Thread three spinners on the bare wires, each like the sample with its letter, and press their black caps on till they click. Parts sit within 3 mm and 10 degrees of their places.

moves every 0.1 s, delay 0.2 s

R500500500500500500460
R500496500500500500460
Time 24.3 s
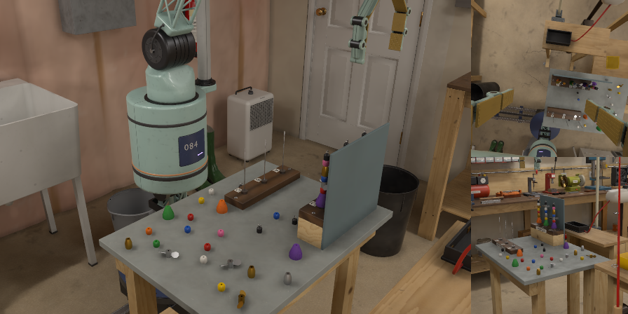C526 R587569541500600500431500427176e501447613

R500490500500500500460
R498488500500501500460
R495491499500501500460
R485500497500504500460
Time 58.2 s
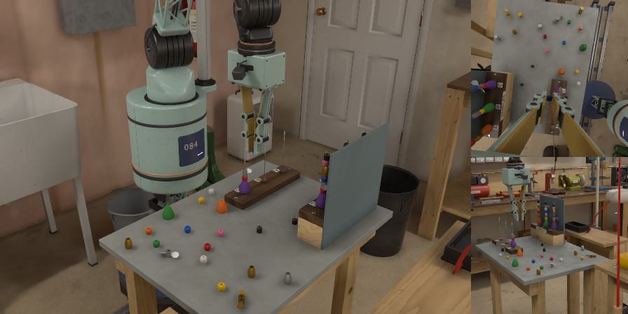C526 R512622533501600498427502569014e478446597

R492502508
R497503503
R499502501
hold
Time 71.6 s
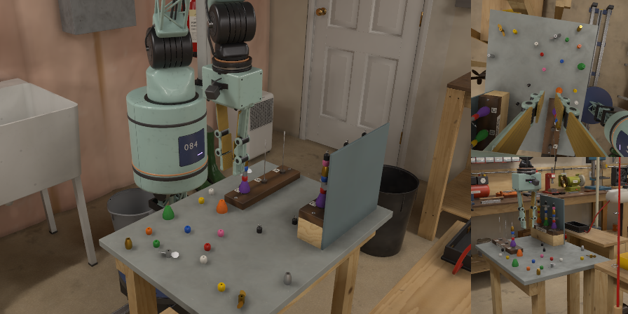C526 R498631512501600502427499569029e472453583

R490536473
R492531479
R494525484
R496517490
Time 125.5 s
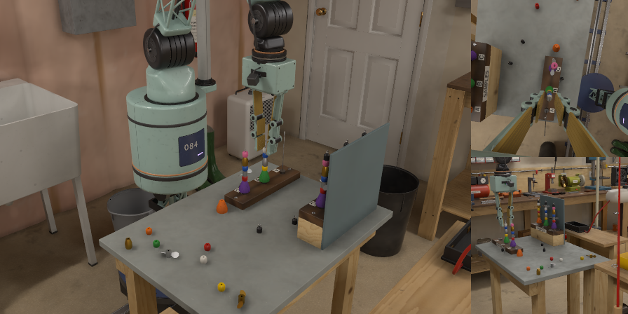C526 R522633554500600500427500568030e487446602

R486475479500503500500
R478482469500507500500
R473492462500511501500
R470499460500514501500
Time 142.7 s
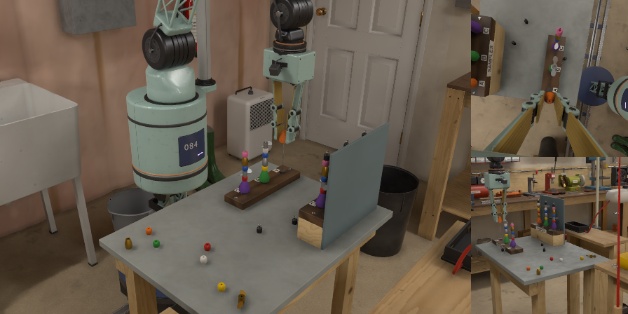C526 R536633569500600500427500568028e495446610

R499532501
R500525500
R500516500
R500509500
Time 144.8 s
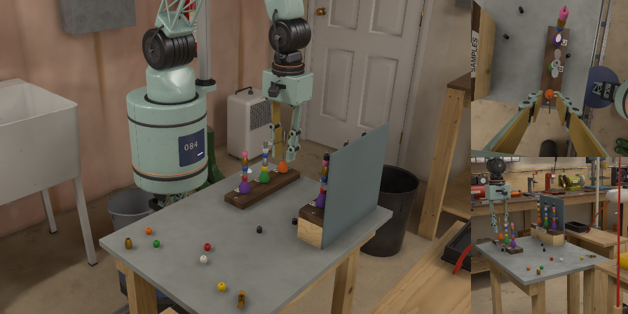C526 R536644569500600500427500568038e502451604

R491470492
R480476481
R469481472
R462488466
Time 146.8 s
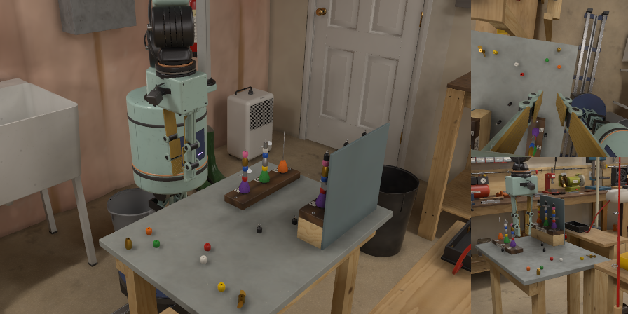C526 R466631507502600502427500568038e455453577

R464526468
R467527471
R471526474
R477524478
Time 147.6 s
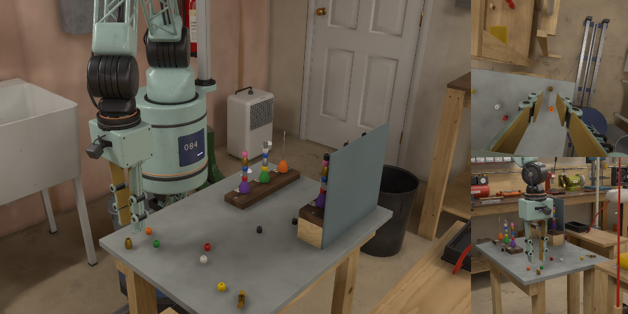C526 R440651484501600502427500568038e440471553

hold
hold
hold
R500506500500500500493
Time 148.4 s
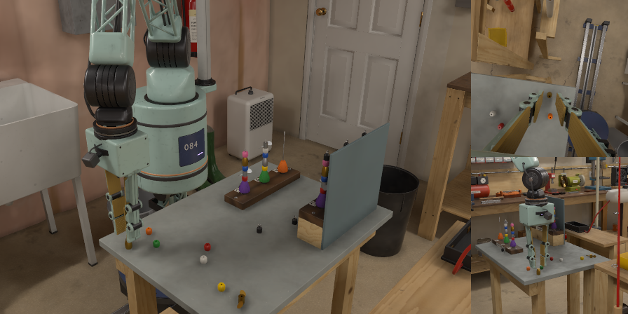C526 R438656482500600500427500568031e440474550

R500510500
R500504500
hold
hold
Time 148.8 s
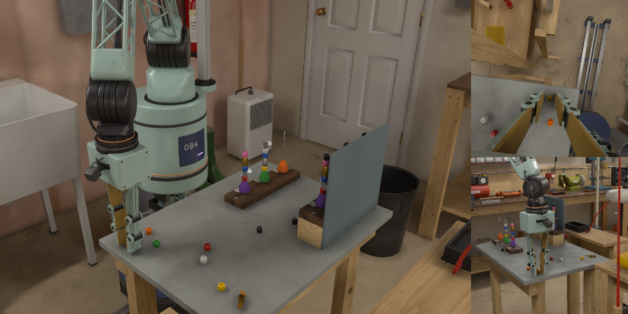C526 R438663482500600500427500568031e439479545

hold
R500500500500500500482
hold
hold
hold
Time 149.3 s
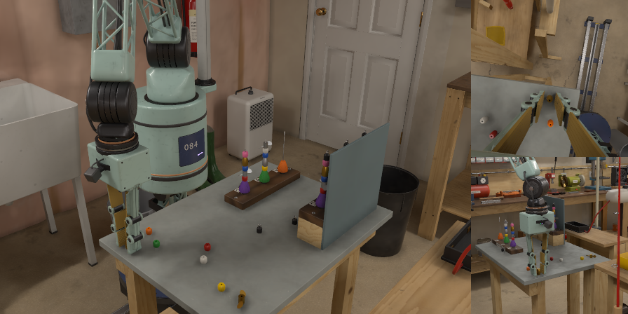C526 R438663482500600500427500568031e439479545

hold
hold
hold
R500500500500500500495
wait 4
R500494501
R502487502
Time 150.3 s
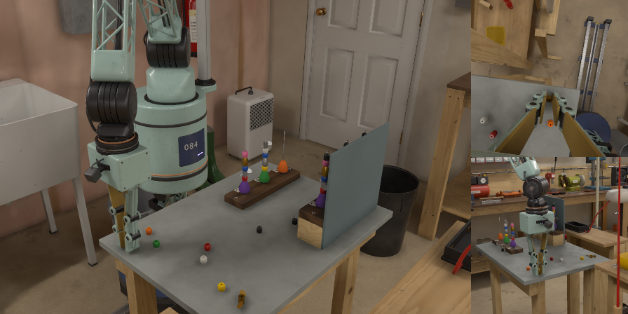C526 R438663482500600500427500568016e439479545

R509479508
R517475515
R525471523
R531471528
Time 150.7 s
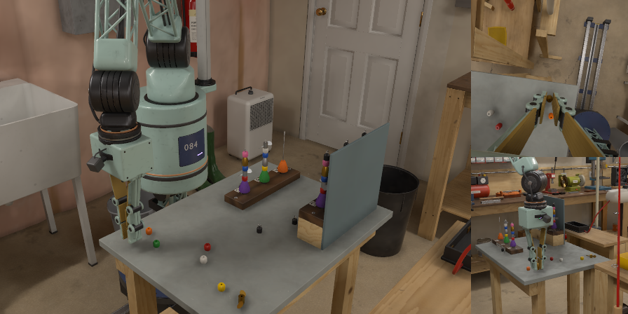C526 R440657484500600500427500568016e441475549

R534473530
R535475531
R535477532
R535478532
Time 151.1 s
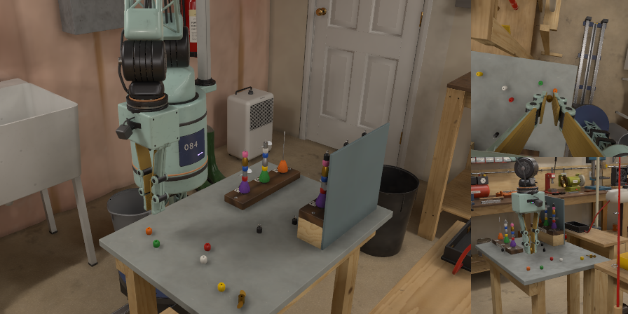C526 R454644497499600498427501568016e449463562

R536479532
R536480532
R536481533
R537482534
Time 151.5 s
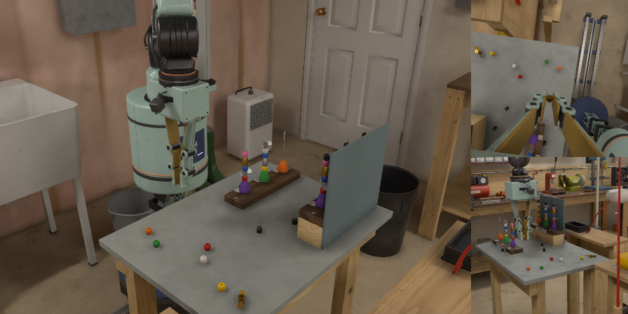C526 R470634511499600498427500568016e458454576

R538483533
R537484533
R537485534
R538486534
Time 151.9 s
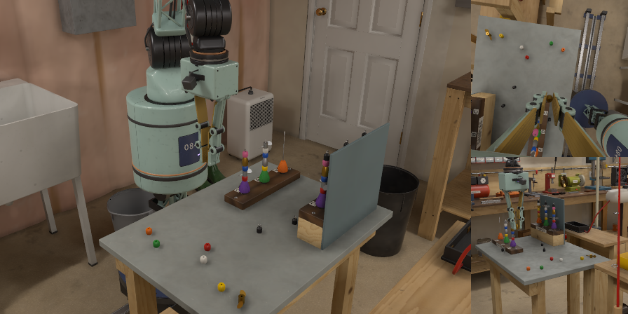C526 R486626525499600498427500568016e465447591

R539487534
R539489535
R538491535
R539492535
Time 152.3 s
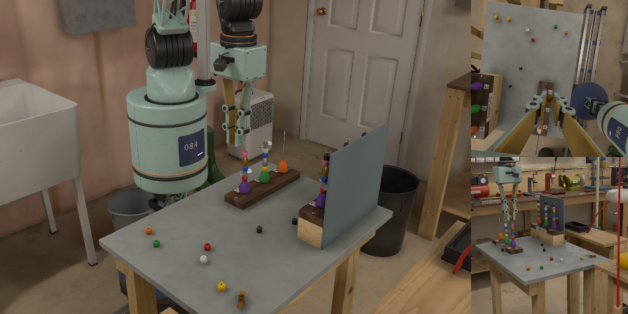C526 R503620540498600498427500568016e471442604

R539495535
R539499535
R536503533
R533506530
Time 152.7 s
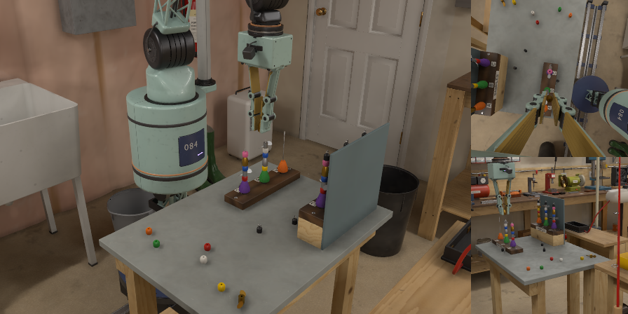C526 R520617555498600498427500568016e478440614

R527508523
R520509517
R513508511
R508506506
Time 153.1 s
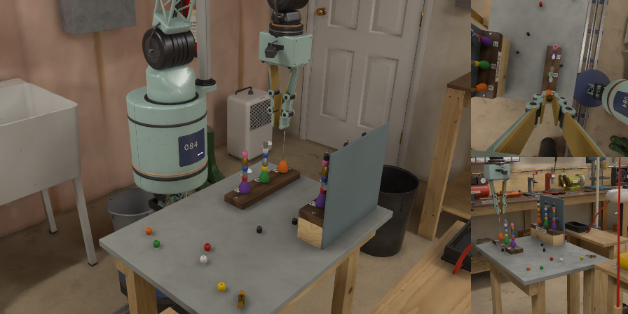C526 R533620567499600499427500568016e485440618

R503504503
hold
R500500500
hold
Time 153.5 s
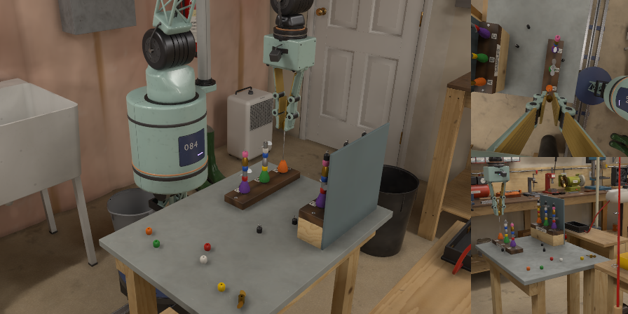C526 R536622570500600500427500568016e488441618

hold
R501502500
R501505500
R500507499
R500509499
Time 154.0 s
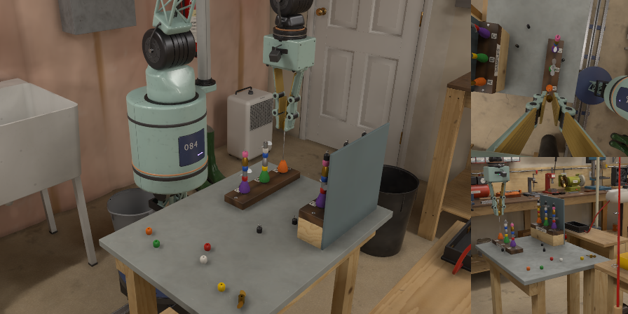C526 R536623569500600500427500568016e488441617

R500515500
R500524501
R500532500
R500536500
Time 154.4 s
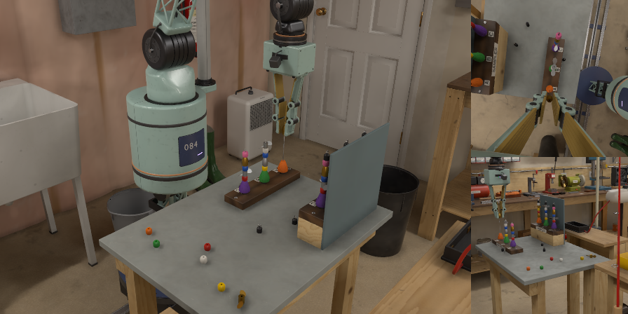C526 R536627569500600500427500568016e491443614

R500533500
R500527500
R499517500
R500510500
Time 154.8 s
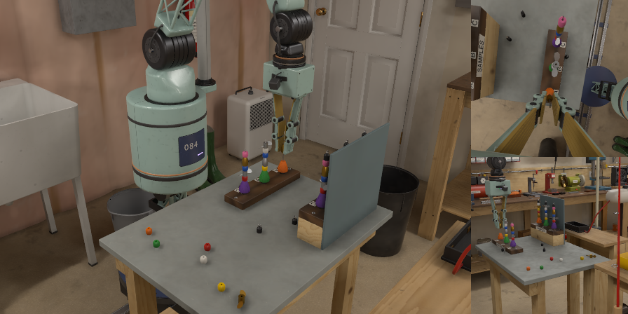C526 R536642569500600501427499568016e501451604

R500504501
hold
hold
hold
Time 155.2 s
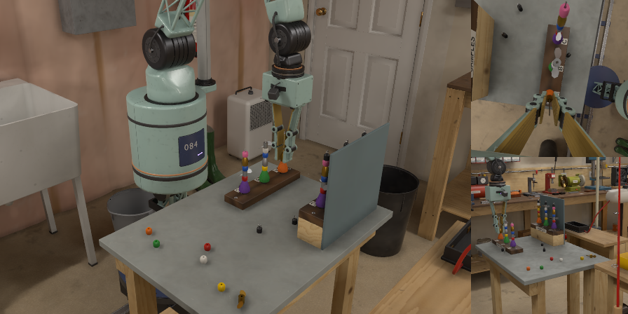C526 R536648569500600500427500568016e505454601

R500500499500501500514
hold
R500500500
hold
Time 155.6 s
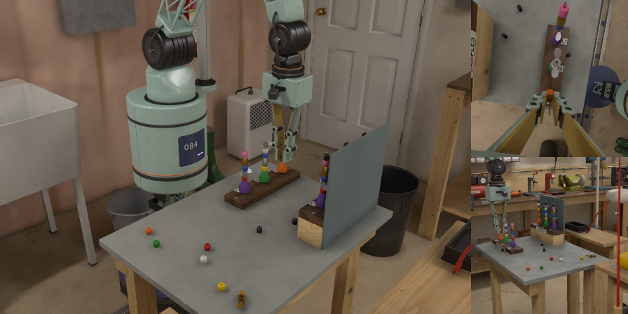C526 R536648569500600500427500569015e505454601

hold
hold
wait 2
R500493500
R500484500
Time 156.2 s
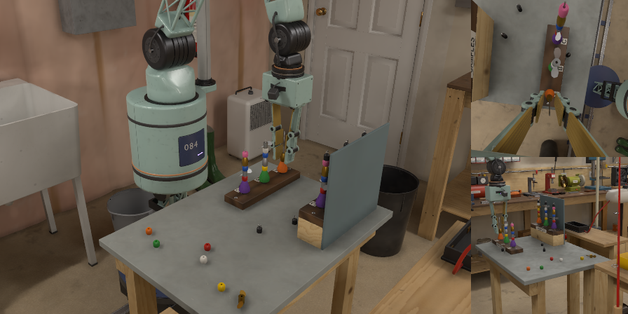C526 R536648569500600500427500569029e505454601

R500471500
R500462500
R498458498
R495462493
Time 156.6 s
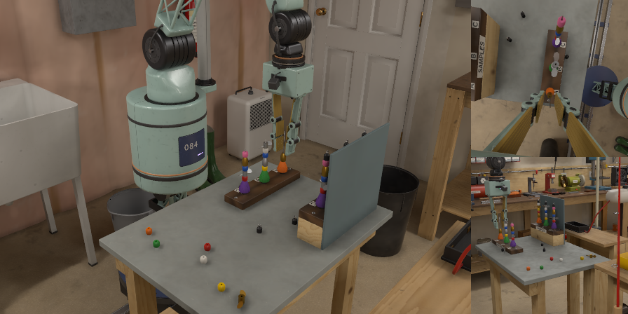C526 R536638569500600500427500569029e500450606

R489470480
R482476468
R476486458
R473494454
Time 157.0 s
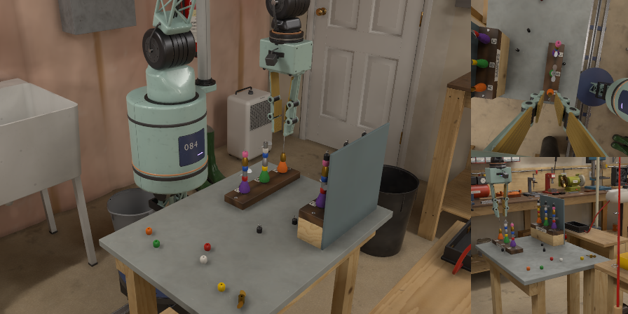C526 R533623564501600500427501569029e488442615

R472499451
R472503451
R472507452
R472509452
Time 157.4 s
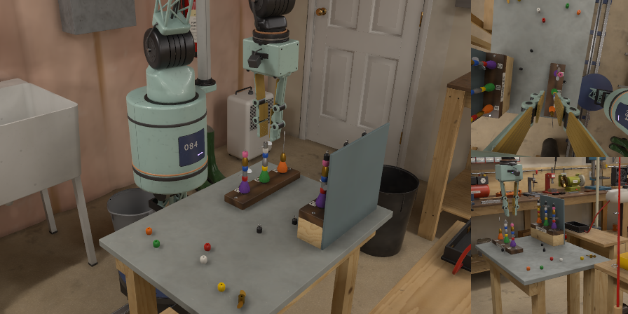C526 R521620544501600502427500569029e480443607

R473511453
R473513453
R473516454
R473517454
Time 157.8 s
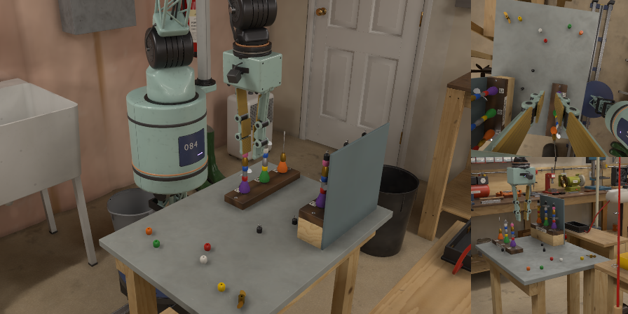C526 R509623523501600502427500569029e477448593

R473520454
R474522455
R475524457
R476527458
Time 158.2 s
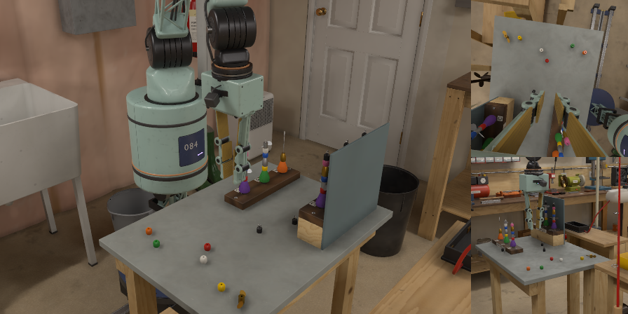C526 R498631503501600502427499569029e473456577

R477530462
R481532468
R486530478
R492526486
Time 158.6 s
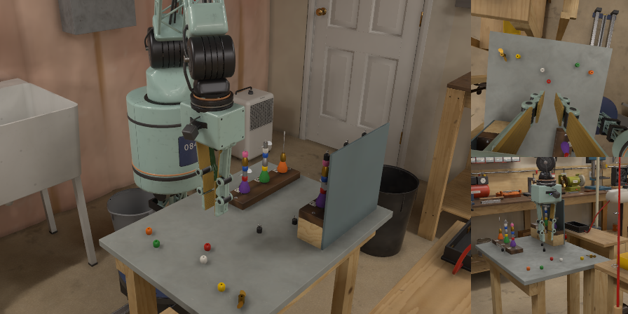C526 R488643486501600502427499569029e469467561

R495519494
R498513497
R499506500
R500502500
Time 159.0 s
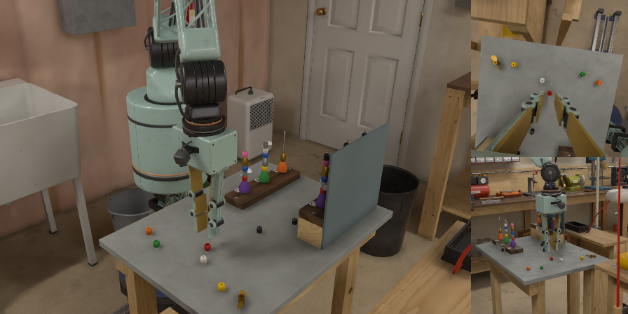C526 R484652481500600501427499569029e468475552

hold
hold
R500506500
R500512500
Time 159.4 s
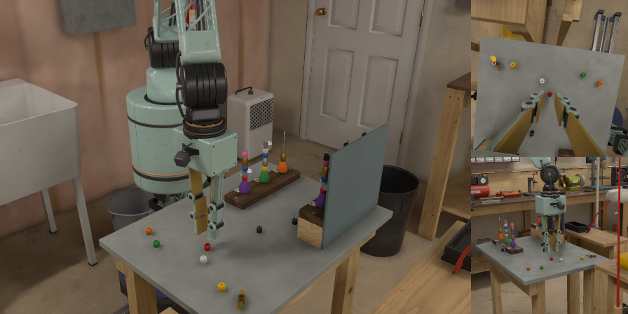C526 R484653481500600500427500569029e468476551

R500519500
R500520500
R500516500
R500510500
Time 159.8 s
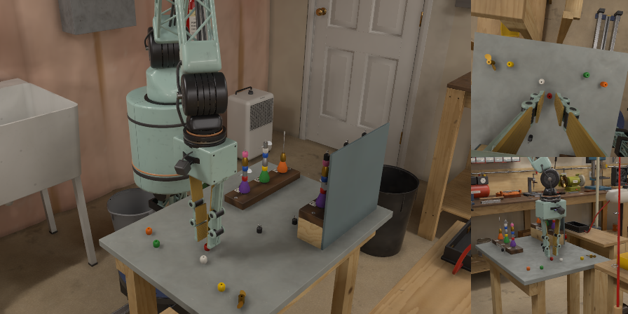C526 R484659481500600500427500569029e469478548

hold
R500502500
hold
hold
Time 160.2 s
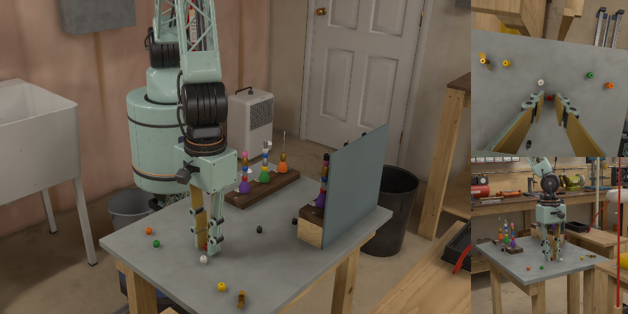C526 R484663481500600500427500569029e469481546

R500500499500500500482
hold
R500500500
hold
hold
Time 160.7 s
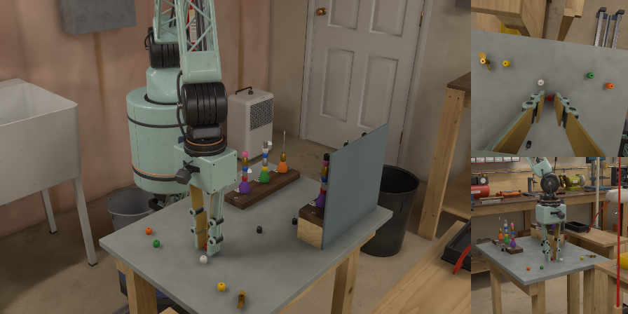C526 R484663480500600500427500569022e469481546

hold
R500500500500500500495
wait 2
R500493500
R501485503
R506474512
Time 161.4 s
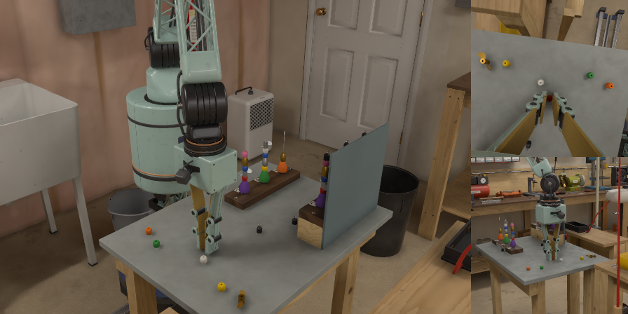C526 R484663481500600500427500569015e469481546

R513468521
R518465531
R521467536
R522469539
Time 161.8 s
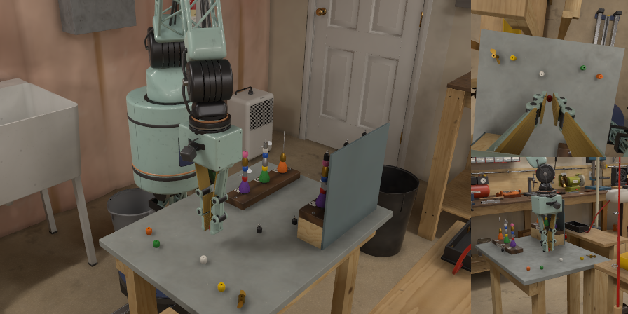C526 R488651487500600499428501569015e470473554

R523471541
R524474542
R524475543
R525477543
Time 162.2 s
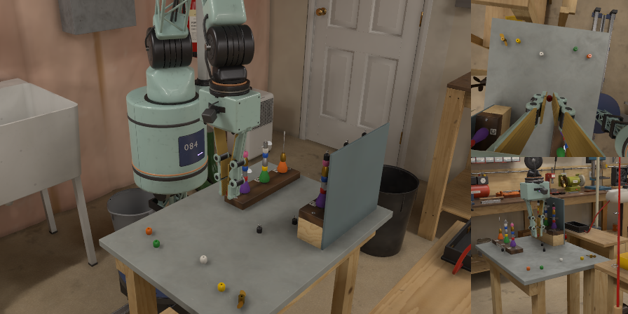C526 R498637504500600498428501569015e474460571

R525479544
R526481545
R526483546
R527485546
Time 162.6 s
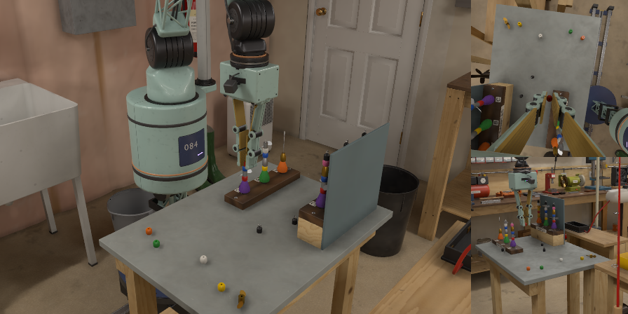C526 R509628523499600498428501569015e478451588

R527488546
R527491547
R527494547
R526498546
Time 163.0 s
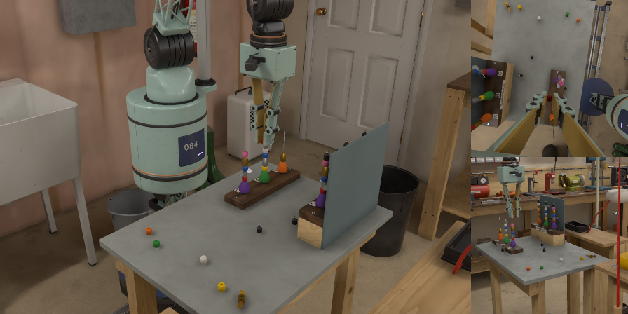C526 R521621544499600498428501569015e481444604

R524501542
R520504534
R515505527
R510506518
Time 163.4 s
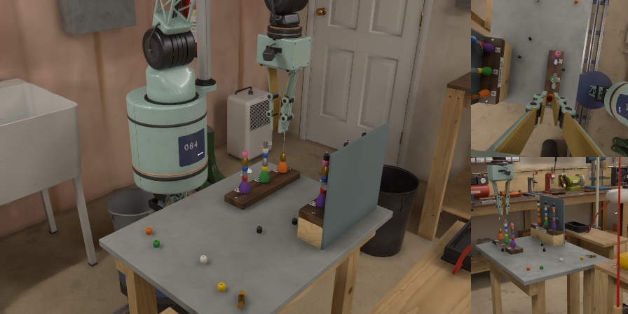C526 R532620562499600498427501569015e485441615

R506504510
R503502504
R501501501
hold
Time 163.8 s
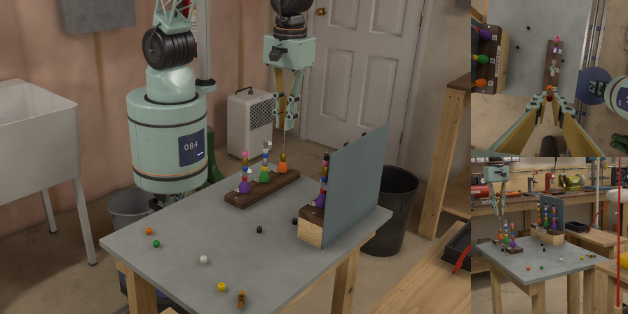C526 R536622569500600500427500569015e488441618

hold
R500502500
R500504500
R500506500
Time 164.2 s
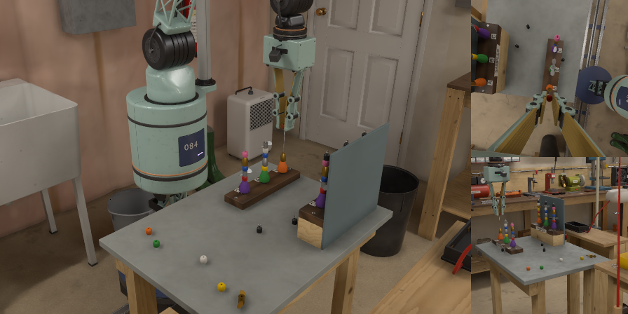C526 R536622569500600500427500569015e488441618

R500507500
R500511500
R500515500
R500522500
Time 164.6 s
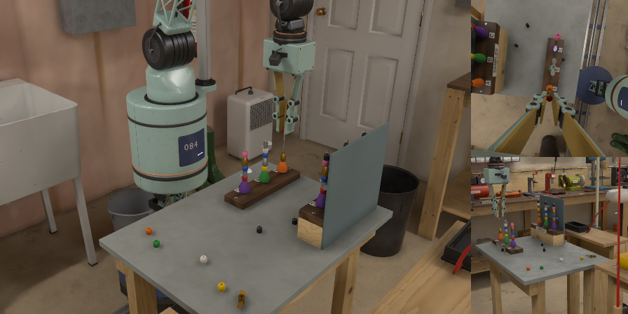C526 R536625569500600500427500569015e490442616

R500527500
R500526500
R500521500
R500513500
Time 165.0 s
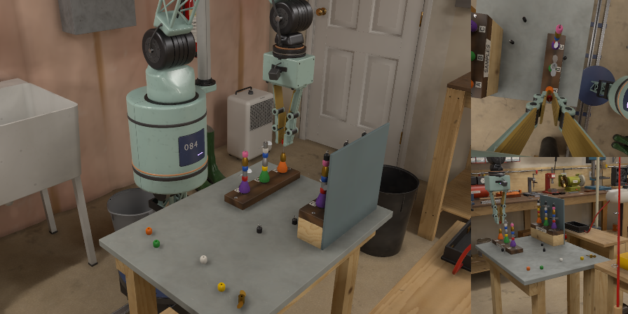C526 R536636569500600501427499569015e496447610

R500508500
hold
hold
hold
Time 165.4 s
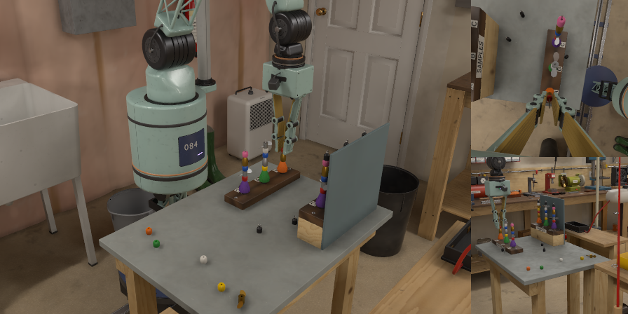C526 R536641569500600500427500569015e500450605

hold
R500500500500500500514
hold
hold
hold
